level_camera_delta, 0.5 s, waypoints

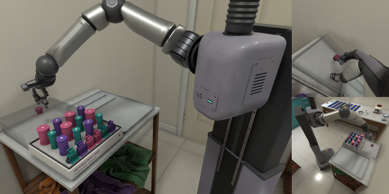R -411 365 665, -1 100 1, -77 -1 64, 38, tips 13 14 104, 20 65 106, 5 64 105, -8 34 56. Base. Camera 521, 0 45 89, 100 -1 0

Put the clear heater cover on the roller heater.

R442532560499504499501t500499500i500500500m500501500r500500500 B500500500
